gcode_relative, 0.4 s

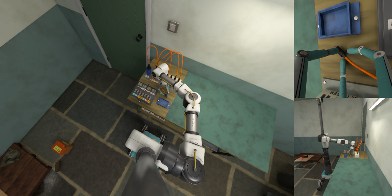R 520 73 21, -28 -37 -89, 54 70 -46, 26, tips 0 -20 199, 16 10 200, -17 10 200. Base. Camera 43 25 1070, 32 17 -93, 47 -88 0

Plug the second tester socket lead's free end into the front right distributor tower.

G91 G1 X0.0 Y0.0 Z0.0 A0.0 B0.0 C0.0 S4.5
M100 (index) -21.7 -13.0 -6.6
M100 (middle) 21.4 -12.5 -6.8
